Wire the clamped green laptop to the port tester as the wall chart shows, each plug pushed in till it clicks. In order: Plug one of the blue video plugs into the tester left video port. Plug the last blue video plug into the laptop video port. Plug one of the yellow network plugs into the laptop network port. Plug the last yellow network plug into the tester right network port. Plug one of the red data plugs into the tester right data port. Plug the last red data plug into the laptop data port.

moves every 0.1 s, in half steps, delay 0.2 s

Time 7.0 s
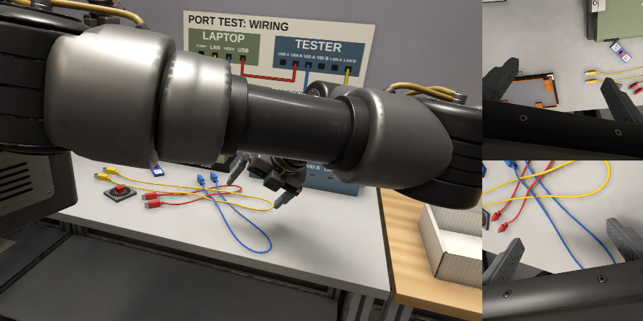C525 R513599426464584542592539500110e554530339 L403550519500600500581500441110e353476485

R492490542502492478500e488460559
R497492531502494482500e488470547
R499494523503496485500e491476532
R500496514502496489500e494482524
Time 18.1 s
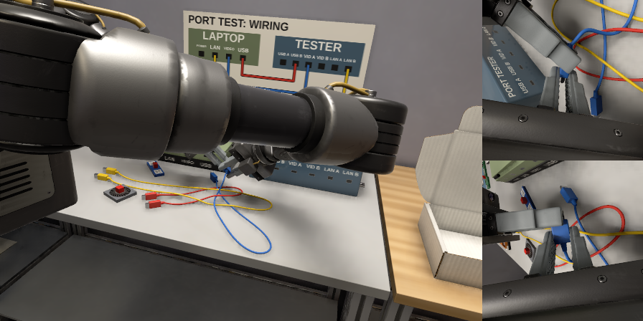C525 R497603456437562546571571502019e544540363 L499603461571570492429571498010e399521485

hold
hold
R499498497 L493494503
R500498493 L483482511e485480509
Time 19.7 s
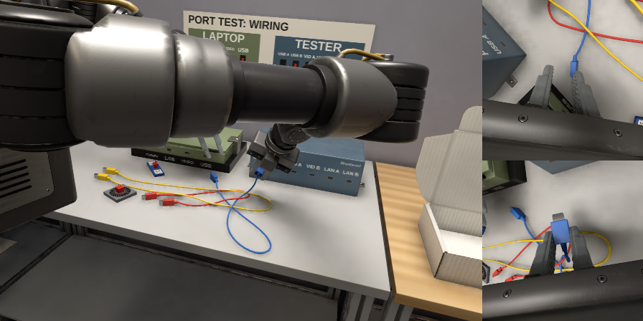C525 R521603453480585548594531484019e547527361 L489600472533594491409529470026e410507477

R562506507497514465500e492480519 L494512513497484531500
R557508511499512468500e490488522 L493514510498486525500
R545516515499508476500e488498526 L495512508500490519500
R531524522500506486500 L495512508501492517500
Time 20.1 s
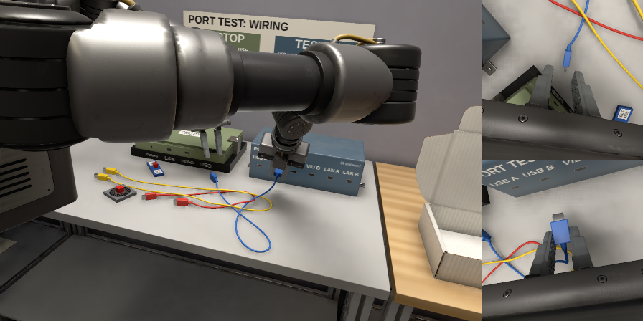C525 R534604454506588547596507475019e546523365 L488602475513599491409508459026e422508468

R518524524501504491500 L498506506500494512500
R509522520
R504514512
hold
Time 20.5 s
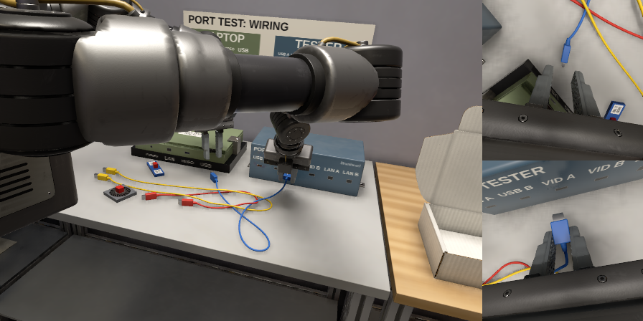C525 R539609458514587547596500472019e543526370 L488604476505599491411500455026e427511463

hold
R500500500
hold
hold
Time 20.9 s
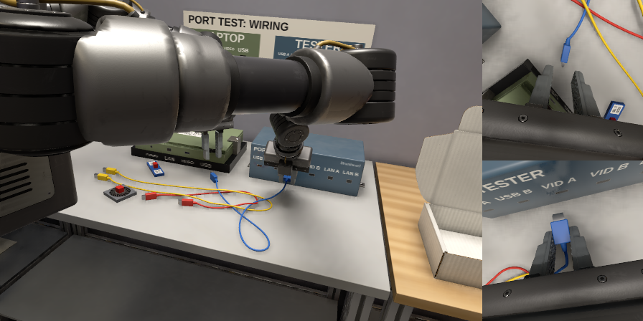C525 R539610459514587547596500472019e543526371 L487604476505599491411501455026e427511463

R505500503
R510500507
R516502513
R518502516
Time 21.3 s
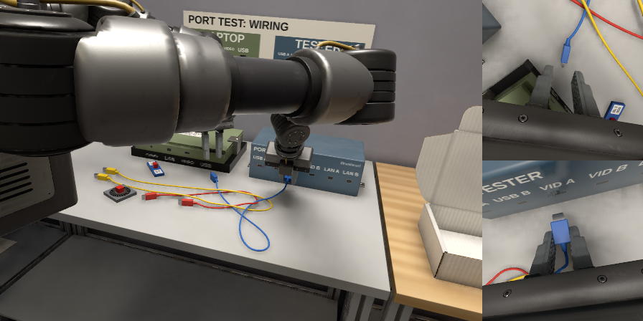C525 R540610460514587547596500472019e542527371 L488604476505599491411501455026e427511463

R514500516
R507498514
R502498511
R502500508
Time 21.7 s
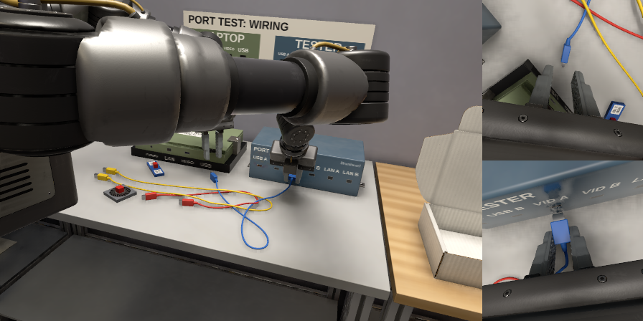C525 R543610463514587547596500472019e541527373 L488604476505599491411501455026e427511463

R503500509
R503500509
R502498511
R503500514500500500500
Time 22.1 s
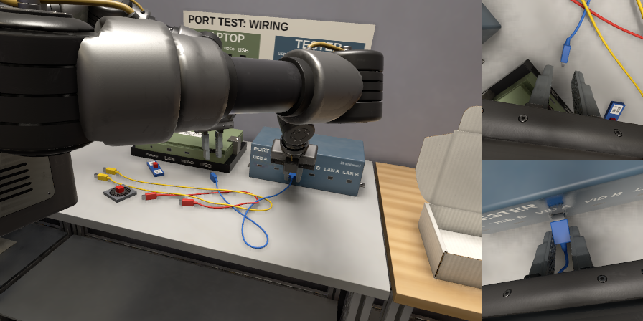C525 R544610465514587547596500472019e540527375 L488604476505599491411501455026e427511463

hold
hold
hold
R505500508
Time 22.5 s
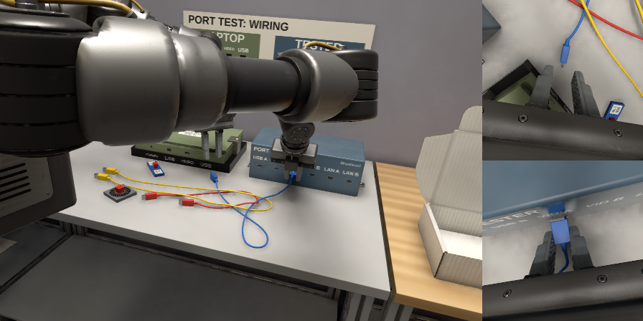C525 R544610465513588546596500472019e539528376 L488603476505599491411501455026e427511463

R503500509
R504500512
R506500516
R507500519
R505500518
R505500515
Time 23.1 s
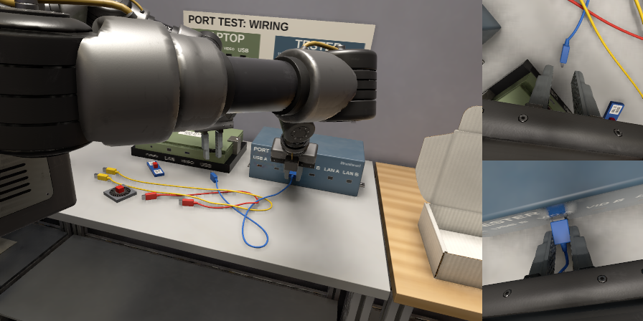C525 R544610466513588546596500472019e538528377 L487603475505599491411501455026e427511463

hold
R503500509
R501500503
R500500500 L501502503
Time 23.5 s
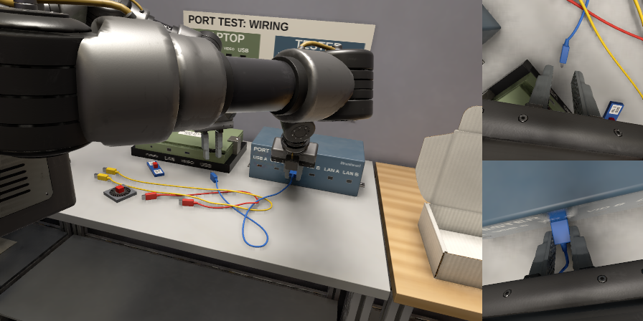C525 R544610467513588546596500473019e538528378 L487603475505599491411501455026e427511463

R499500497
hold
hold
hold
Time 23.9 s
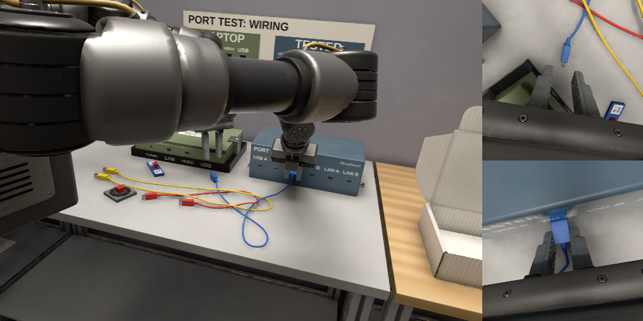C525 R544610467514587547596500472019e539528377 L487604476505599491411501455026e427511463

hold
R498500496
hold
R499500494
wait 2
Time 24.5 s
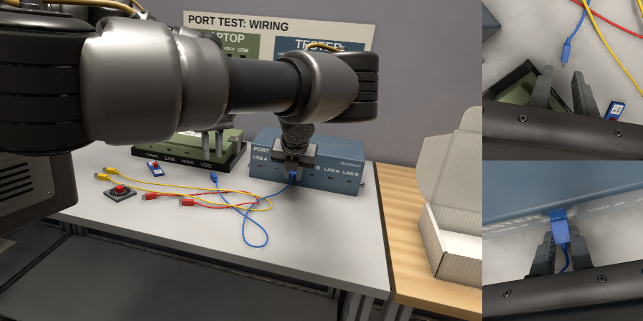C525 R544610467514587547596500472019e539528376 L487604476505599491411501455026e427511463

R499500494497500501515 L498510499502498501500
R499500494497500501510 L497526498
L496544495500498500500
R499496497 L497554498501496498500
R498490496 L498554499e499550497
R495482492e508482488 L499542502
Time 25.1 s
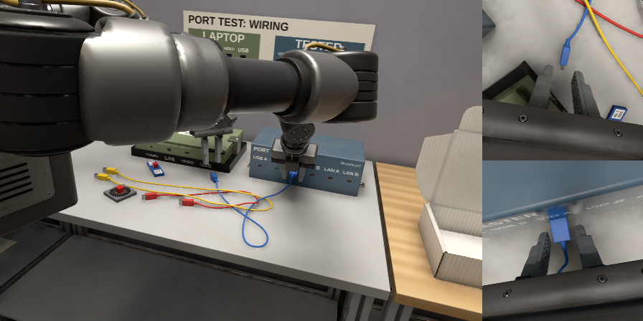C525 R544611466513588546596500472029e539528376 L487610475505599491411500454026e427517462

R495470485e511474486 L500526500
R494460480e515468481 L498516499500500500500
R494462477
R495468482
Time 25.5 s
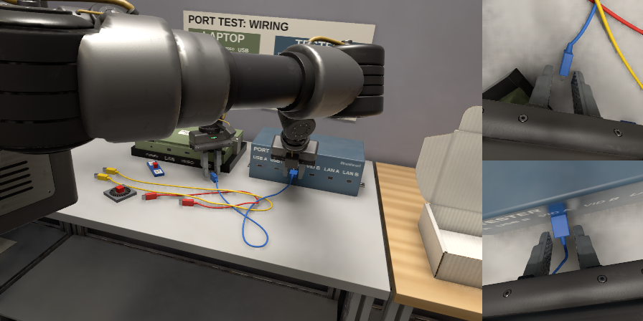C525 R543606464514588546596500472029e541523373 L487618476506599492412501453026e428524462

R497480491
hold
hold
L500500500500500500474
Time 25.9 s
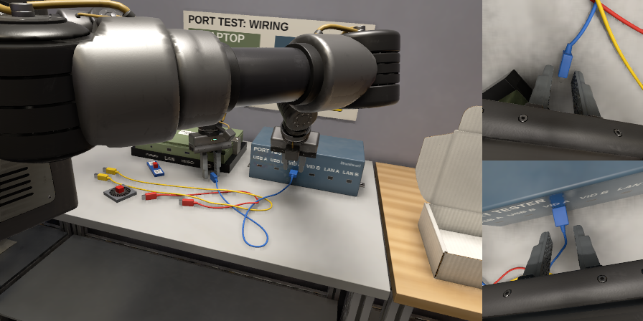C525 R543601460514588546596500472029e543520371 L487618475505599492412501453026e428524462

hold
hold
hold
hold
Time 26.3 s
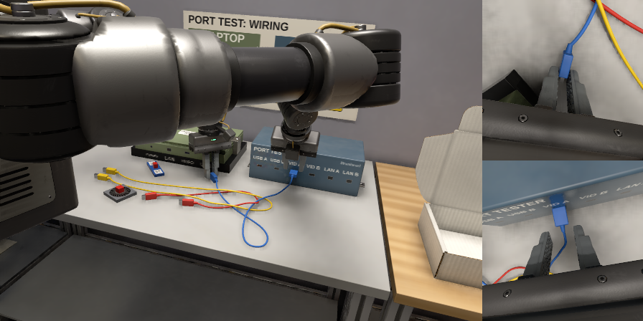C525 R543601461513588546596500472029e543520371 L487619476505599492412501453010e428524462

hold
hold
hold
R499500502
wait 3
R484496499503498507504 L500488500
R464494496504496512500 L500474500
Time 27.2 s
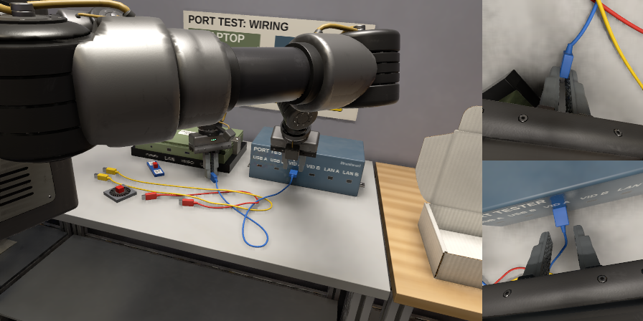C525 R542601461513588546596500472029e543520371 L487619476505599492412501453010e428524462

R446492491506494520500 L500456500
R430490490507492526500 L499442497499502497500
R415488488509492530500 L493440493500508488500
R404486486510490533500 L489444488501514477500
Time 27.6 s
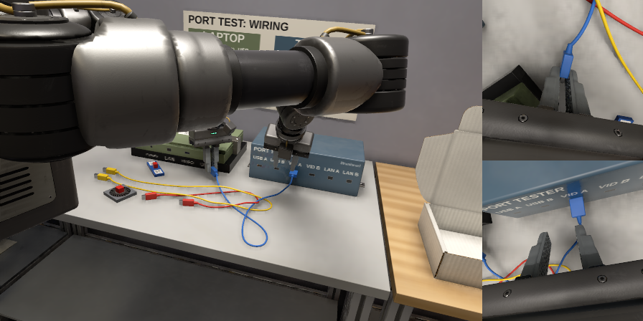C525 R532599460500587550596514476033e545522367 L487611475506599492412501453010e426518464

R399484487510488535500e513520468 L485458486501518469500
R398484489511488538500e511522472 L484472485502520468500
R397484486511488538500 L485486483505520467500
R400486485512490536500 L486490481505520467500
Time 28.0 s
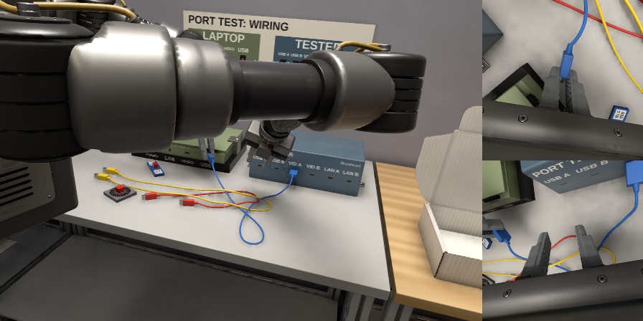C525 R512596457476580555591538485033e547526361 L484602473524597492409519464010e410510477

R406486487513490535500 L486492481505520467500
R412488488512490534500 L485494483506518468500
R426488490510492528500 L485494483509518468500
R439490491509494523500 L485494483510518466500e434520529
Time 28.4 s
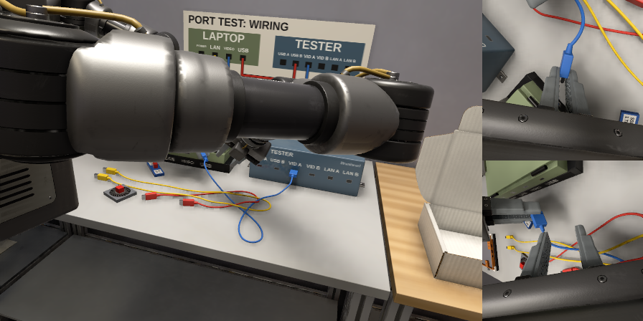C525 R493593454454567558580560495033e548535357 L481600469544589491412541478010e395513486

R455492492505494518500 L485494483509516468500
R466494494504496512500 L486496484510514470500
R482496498503498507500 L489496488508512477500
R493498500 L490496489508508481500
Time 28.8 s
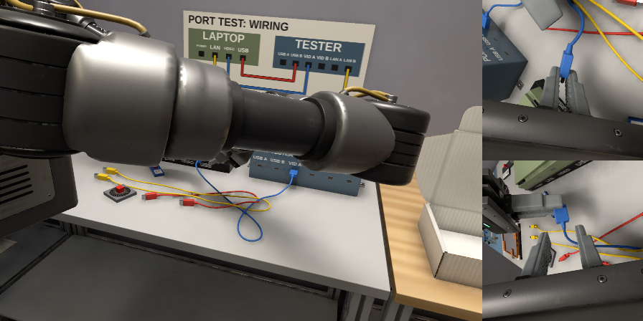C525 R483591453444558559572570500033e548540355 L478599466562578492422561491010e382517491

L494496491505506484500
L494498494505504489500
hold
L498500499501502498500
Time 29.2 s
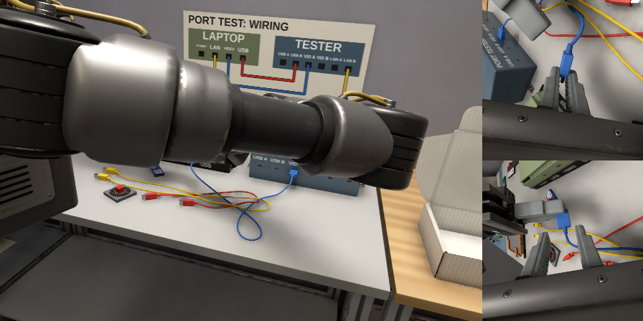C525 R482591453443556560571571501033e548541355 L477598464570571492429570498010e376521493

hold
L500500500
hold
R496504502
R490510505
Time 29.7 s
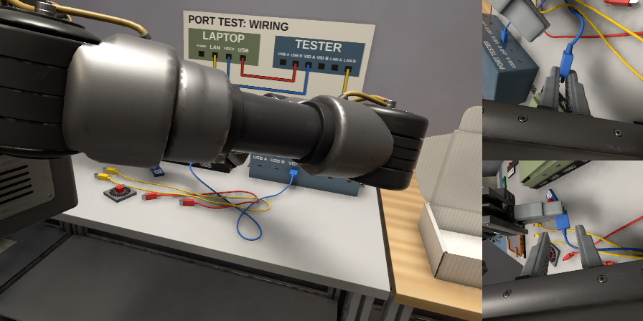C525 R482591453443556560571571501033e548541355 L477598464570570492429571499010e376522493

R483518511502500501500
R476524518
R473526520
R475522520
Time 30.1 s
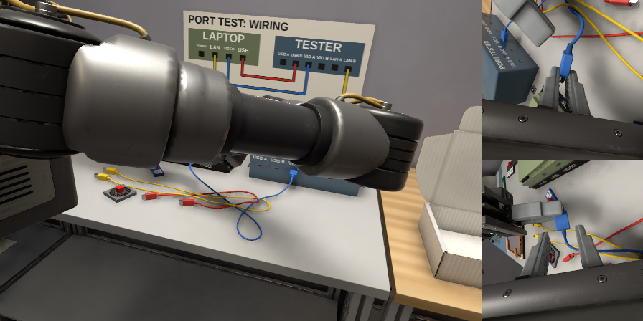C525 R480593454443556560571571501033e547542357 L477598464570570492429571499010e376522493

R483516515
R491510511
R494504506
hold
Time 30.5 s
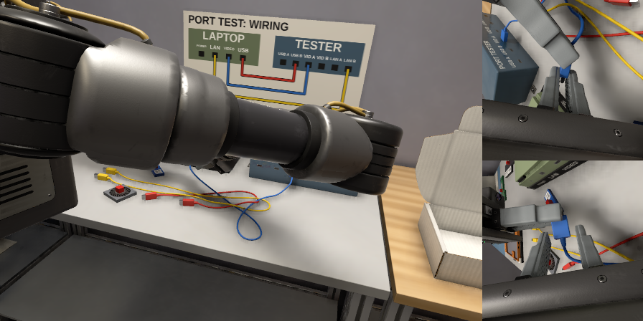C525 R475598458443556560571571502033e543547362 L477598464570570492429571499010e376522493

hold
R500500500500500500466
hold
hold
hold
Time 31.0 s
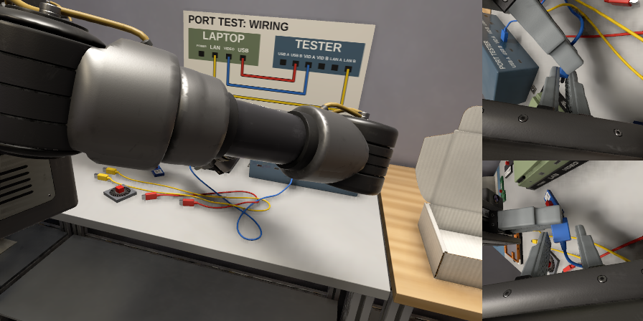C525 R475599458443556560571571502033e543547362 L477598464570570492429571499010e376522493

hold
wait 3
L500498500500500500516
hold
hold
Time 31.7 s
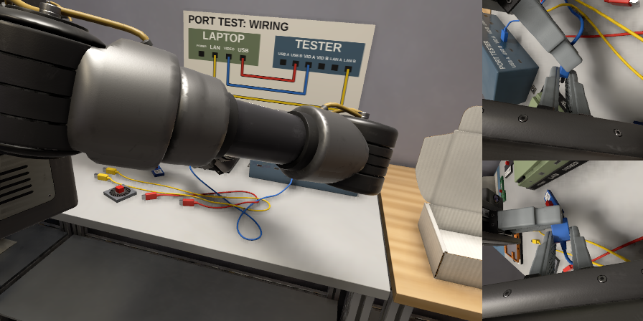C525 R475599458443556560571571502019e543547362 L477598464570570492429571499010e376522493

hold
R501498498 L493494503
R500498493 L483484511
R498500489499500497500 L469476518496496502500
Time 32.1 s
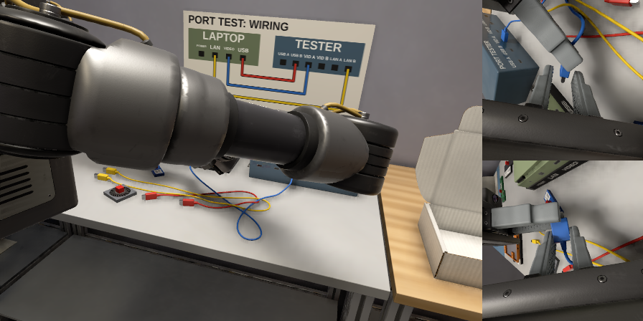C525 R475599458443556560571571502019e543547362 L476598464570571492429571499026e375521493

R494502491498502492500e503486507 L455476521491490506500e461470508
R488502500496506483500 L446484520485484512500
R482504512495508478500 L443494515482478517500
R479506522494510472500 L445502512481476519500
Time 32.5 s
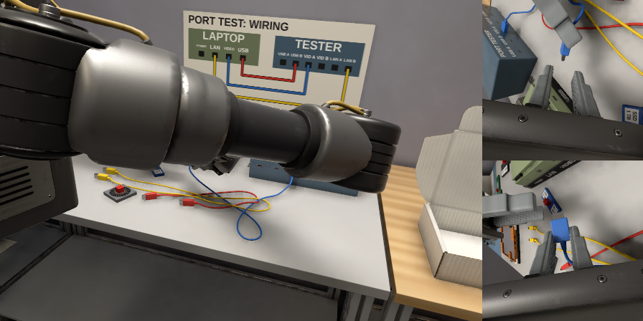C525 R474599457446558560573568500019e543546362 L470594468569572492427568493026e370518494

R477508528493512467500 L449506510481474519500
R476506530495512463500 L450508508481474519500
R475506531495512463500 L451508506483472520500
R475506531495514463500 L449508505483472520500e492476497
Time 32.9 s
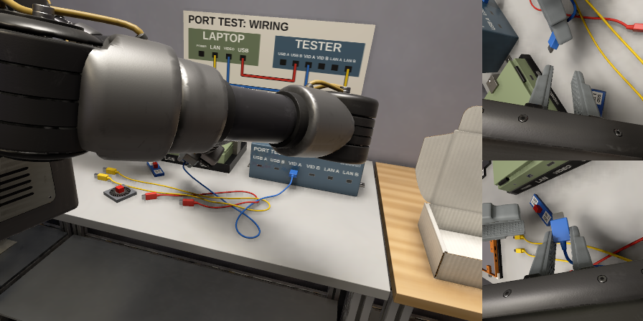C525 R469600462466572561587549491019e537539377 L457594470560580493423555468026e362513495

R477506532495514463500 L451510506483472520500e492476497
R477508535496514462500 L452508507484470521500e491484499
R476510537496514462500 L451508506485470519500e491488499
R478512538497514465500 L451508506488470518500
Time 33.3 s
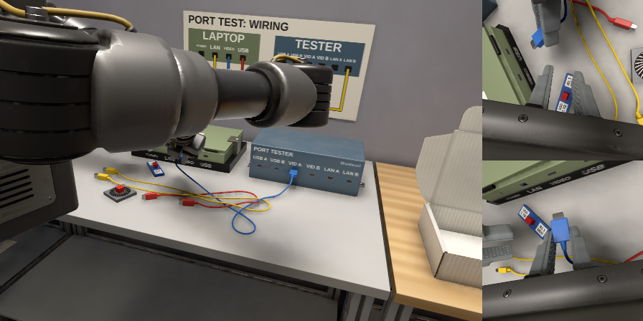C525 R465602469491579561595525482019e522533395 L447596471549587494425539446026e360509494

R482516536496512469500 L451510506488470518500
R488522533496510476500e419496548 L452510505488470518500
R498530532498506484500e442516527 L452508505488468518500
R503530528e471532508 L453508506490468520500
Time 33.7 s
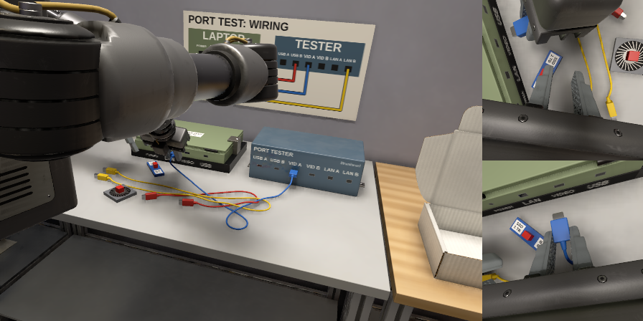C525 R461605476512580559596505474019e507530406 L438598473540591496434526430026e358507494

R504526519e491530499 L453510506491468518500
R504516512e498522496 L453510506492468519500
L451510506492468519500
L451510506494468517500
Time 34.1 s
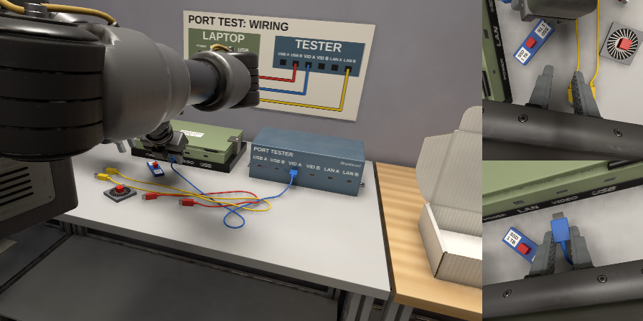C525 R461610481517580558596500472019e499534409 L428600474529596497449513415026e356506494

L452512505496468517500
L456510505496470517500
L463508505497474515500
L469508504498478511500
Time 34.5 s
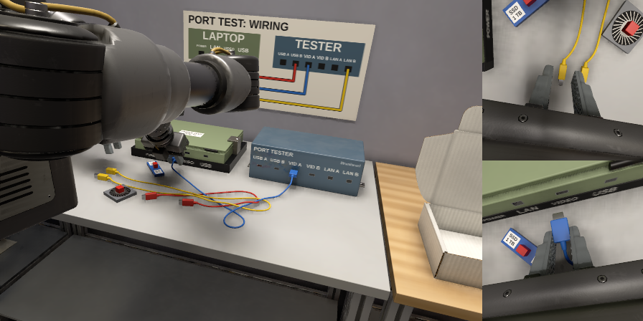C525 R461611482516580558596500472019e499536409 L417602475517599498472503404026e355505494

L477506502499484509500
L483504501498490506500
hold
hold
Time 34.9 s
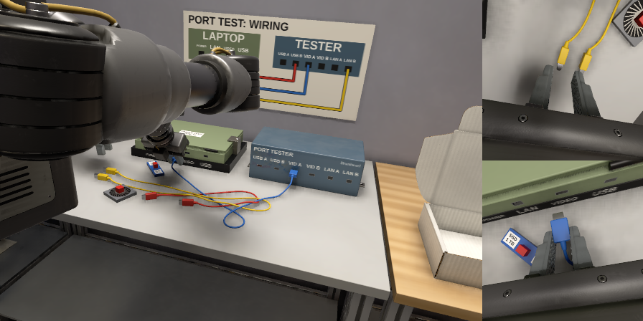C525 R461611482516580558596500472019e500536409 L412603476510599499484500401026e354505494

L500500500
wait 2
R505500503
R510500507501500498500
R517500511
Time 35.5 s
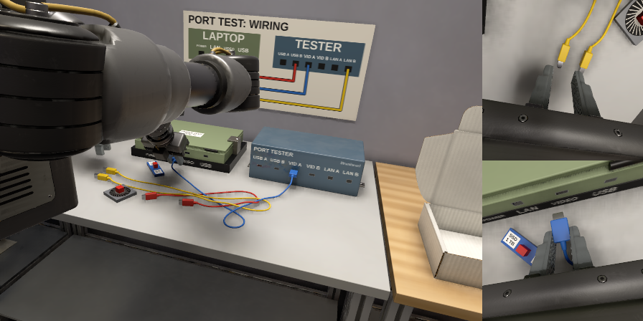C525 R461611482516580558596500472019e500536409 L412604476510599499484500401026e354505494

R519498515501502498500
R514498516
R506498513
R503500509
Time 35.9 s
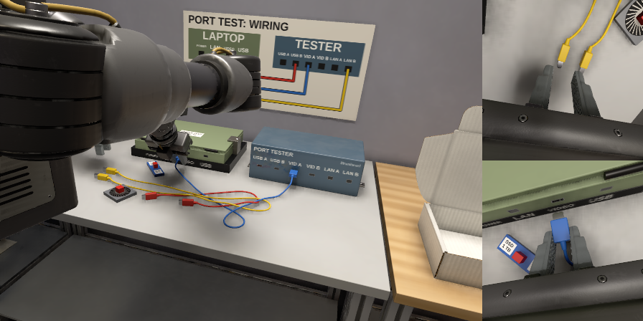C525 R465611484518579559596500472019e500536408 L412604476510599499484500401026e354505494

R503500509
R503500509
R501500510
R502500511
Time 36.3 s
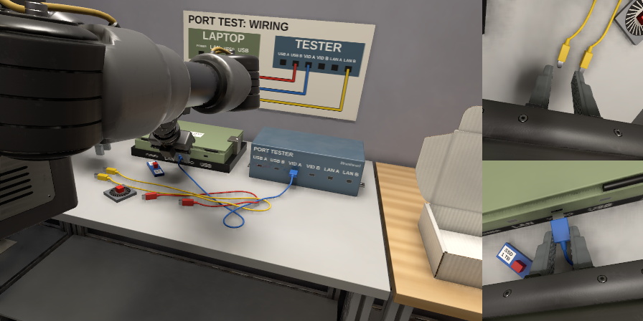C525 R465611486518579559596499472019e499536409 L412604476510599499484500401026e354505494

R502500511
R503500509
hold
hold
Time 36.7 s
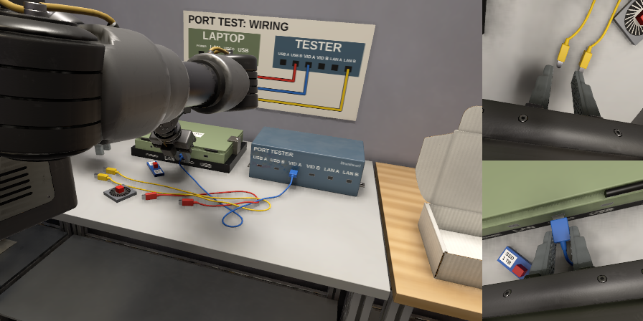C525 R466611488518579558596499472019e499536409 L412603476510599499484500401026e354505494

hold
R503500509
R504500512
R505500515
R505500518
R506500516
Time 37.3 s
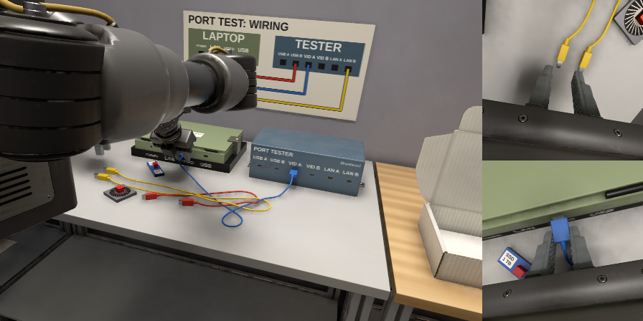C525 R466610488518580558596499472019e498536409 L412603475510599499484500401026e354505494

hold
R504500512 L501502503500498500500
R502500508
R501500503
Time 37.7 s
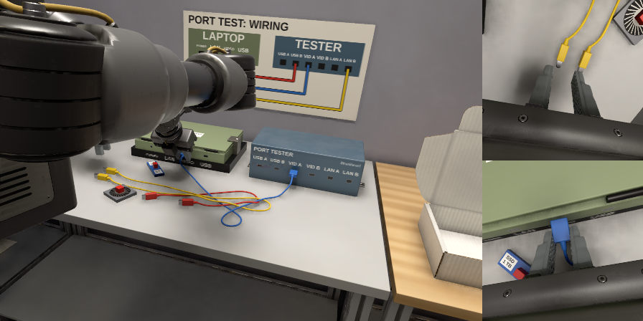C525 R466611489517580558596499472019e498536409 L412603475510599499484500401026e354505494

R501500498
R499500494
hold
hold
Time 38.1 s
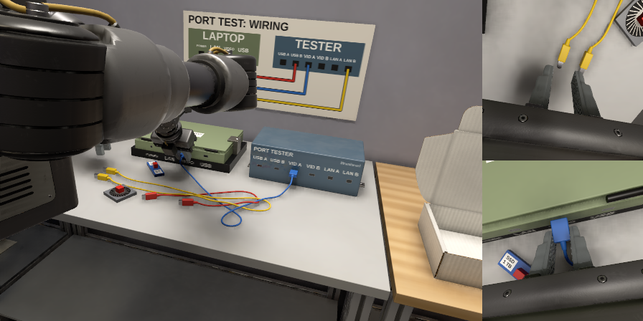C525 R466611489518579559596500472019e499536409 L412604476510599499485500401026e354505494

R498500496499500502514 L499508497500506500500
R498500496499500502510 L500522500500510500500
L499542502500516500500
R499498494 L499554502500518500500e515532503
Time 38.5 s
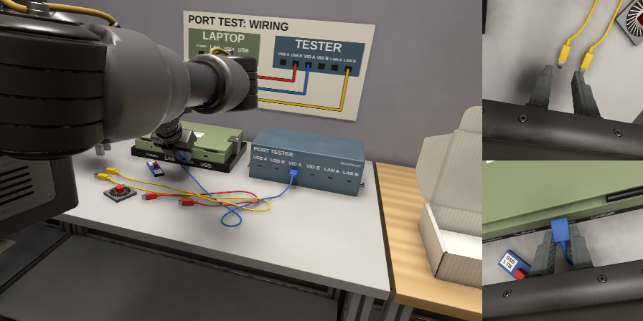C525 R466611489517579559596500471019e499536409 L412605476510599498482500402026e354506494

R499492494e501486503 L500556500500512500500
R498484489e502486501 L502546501
R494472480e506482499 L500530500501502498500
R493466474 L498518499
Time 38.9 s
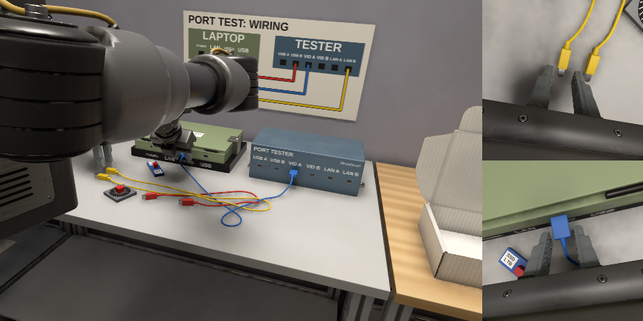C525 R466610488517579559596500471029e499534409 L412615476510599497473500404026e357513495

R493464474
R495472478
R496482488
hold
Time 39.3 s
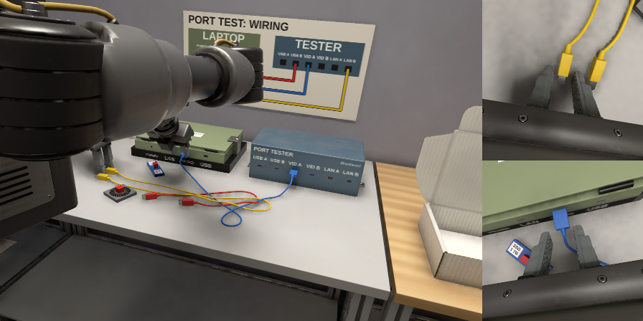C525 R464603483517579559596500472029e502531408 L411619476510599498472501404026e357515495

L500500500
R500500500 L500500500500500500474
hold
hold
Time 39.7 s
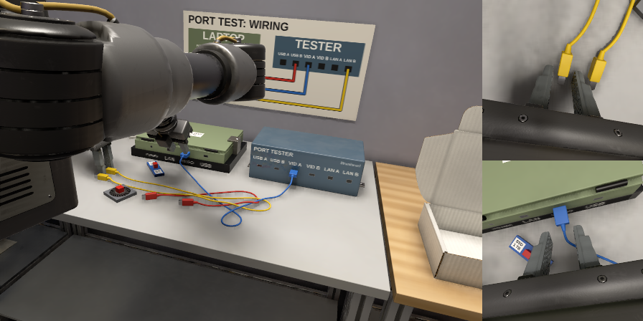C525 R464602482517579559596500472029e502530408 L412619476510599498472501404026e357515495

hold
hold
hold
R500498496498496503500 L500490500
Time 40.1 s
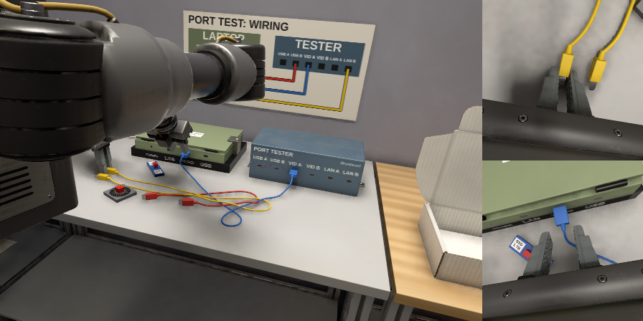C525 R464602482517579559596500472029e502530408 L412619476510599498472501404012e357515495

R501498491496494509500 L500476500
R499496487496490517500 L501456498
R499494483498488522500 L504444498500502500500
R499492480497486527500 L518440498503512495500
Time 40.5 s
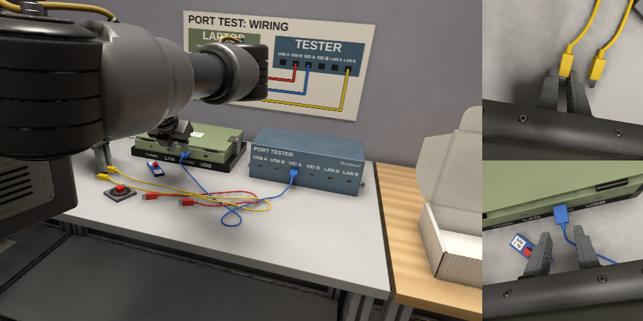C525 R464601481514580558596502474029e504530407 L411617476510599498472501404012e356513495

R500492478495484530500 L532444495505522489500
R498492477495482533500 L542458494507528485500
R498490477495482533500 L545474493509530487500
R497490479497482534500e547518457 L545486493510532485500
